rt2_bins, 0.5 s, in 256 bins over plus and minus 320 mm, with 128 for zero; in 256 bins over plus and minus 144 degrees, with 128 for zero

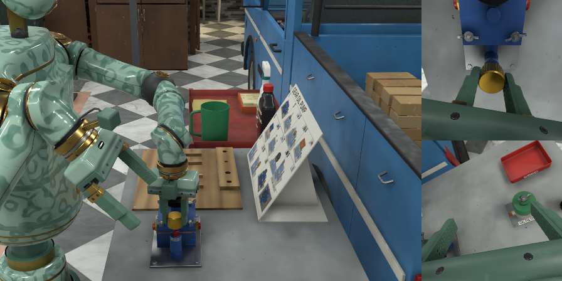R 352 -431 345, 68 -2 -73, -15 -98 -12, 110. L 394 -120 108, 2 1 -100, 98 -21 2, 34. Base. Camera 438 -1152 763, 3 91 -40, 100 -3 1

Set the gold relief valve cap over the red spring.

0 128 128 128 128 128 128 0 128 128 123 128 128 128 254 128 128 128
